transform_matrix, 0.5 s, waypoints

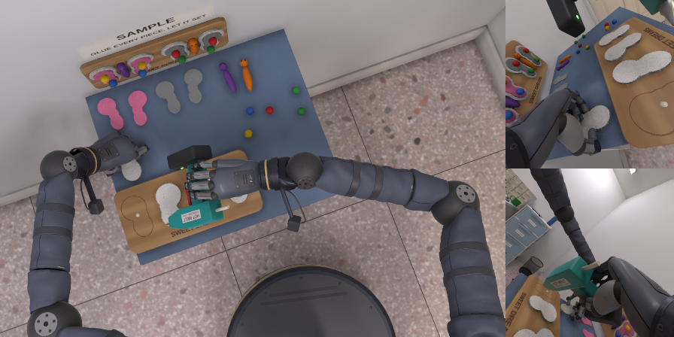R 465 230 944, 14 70 -70, -13 71 69, 22, tips 15 26 124, 22 64 125, 5 63 125, -12 62 122, -28 60 109. L 567 398 779, -1 0 -100, -42 91 0, 21, tips 16 -21 107, 17 -71 108, 6 -43 74, -10 -40 66, -22 -39 59. Base. Camera 318 136 2164, 14 -2 -99, -13 -99 0
right matrix: -0.982 -0.129 0.138 0.465 0.006 0.710 0.704 0.230 -0.188 0.692 -0.696 0.944; gripper: 0.022; thumb: 0.015 0.026 0.124; index: 0.022 0.064 0.125; middle: 0.005 0.063 0.125; ring: -0.012 0.062 0.122; little: -0.028 0.060 0.109
left matrix: -0.907 -0.422 -0.005 0.567 -0.422 0.907 -0.002 0.398 0.005 0.000 -1.000 0.779; gripper: 0.021; thumb: 0.016 -0.021 0.107; index: 0.017 -0.071 0.108; middle: 0.006 -0.043 0.074; ring: -0.010 -0.040 0.066; little: -0.022 -0.039 0.059
base: 0.000 0.000 0.000

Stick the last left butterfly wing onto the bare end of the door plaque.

right matrix: -0.982 -0.130 0.140 0.465 0.006 0.709 0.705 0.229 -0.191 0.693 -0.695 0.945; gripper: 0.007; thumb: 0.015 0.061 0.111; index: 0.021 0.049 0.120; middle: 0.004 0.055 0.121; ring: -0.012 0.057 0.120; little: -0.028 0.059 0.109
left matrix: -0.914 -0.406 -0.004 0.551 -0.406 0.914 0.006 0.397 0.002 0.008 -1.000 0.817; gripper: 0.006; thumb: 0.017 -0.025 0.106; index: 0.018 -0.066 0.107; middle: 0.006 -0.043 0.069; ring: -0.010 -0.040 0.061; little: -0.020 -0.039 0.056
